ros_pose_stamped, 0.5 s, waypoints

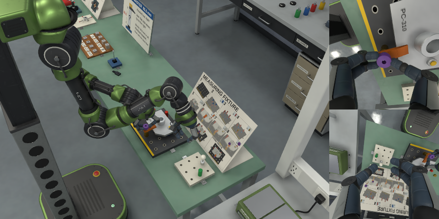R 423 -464 318, 0 0 -100, -36 93 0, 28, tips 0 -23 146, 12 22 146, -12 22 147. L 396 -161 84, -2 2 -100, 95 -32 -3, 20, tips 0 20 129, 12 -18 131, -12 -17 130. Base. Camera -77 -1159 1367, 35 60 -72, 86 -50 0
right_pose: {position: {x: 0.4229, y: -0.4638, z: 0.3180}, orientation: {x: -0.183, y: 0.983, z: 0.002, w: 0.001}}
right_gripper: {position: 0.0281}
right_thumb: {thumb_x: 0.0000, thumb_y: -0.0231, thumb_z: 0.1459}
right_index: {index_x: 0.0115, index_y: 0.0219, index_z: 0.1465}
right_middle: {middle_x: -0.0115, middle_y: 0.0222, middle_z: 0.1469}
left_pose: {position: {x: 0.3963, y: -0.1611, z: 0.0840}, orientation: {x: -0.814, y: -0.581, z: 0.005, w: 0.013}}
left_gripper: {position: 0.0204}
left_thumb: {thumb_x: 0.0000, thumb_y: 0.0201, thumb_z: 0.1289}
left_index: {index_x: 0.0115, index_y: -0.0182, index_z: 0.1305}
left_middle: {middle_x: -0.0115, middle_y: -0.0167, middle_z: 0.1301}
base: {forward: 0.0000, left: 0.0000, turn_left: 0.000}

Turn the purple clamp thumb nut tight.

right_pose: {position: {x: 0.4227, y: -0.4637, z: 0.3181}, orientation: {x: -0.183, y: 0.983, z: 0.001, w: 0.001}}
right_gripper: {position: 0.0280}
right_index: {index_x: 0.0115, index_y: 0.0220, index_z: 0.1464}
right_middle: {middle_x: -0.0115, middle_y: 0.0224, middle_z: 0.1468}
left_pose: {position: {x: 0.3980, y: -0.1612, z: 0.0853}, orientation: {x: -0.877, y: -0.480, z: -0.001, w: -0.001}}
left_gripper: {position: 0.0058}
left_thumb: {thumb_x: 0.0000, thumb_y: 0.0116, thumb_z: 0.1248}
left_index: {index_x: 0.0115, index_y: -0.0118, index_z: 0.1275}
left_middle: {middle_x: -0.0115, middle_y: -0.0119, middle_z: 0.1279}
base: {forward: 0.0000, left: 0.0002, turn_left: 0.000}
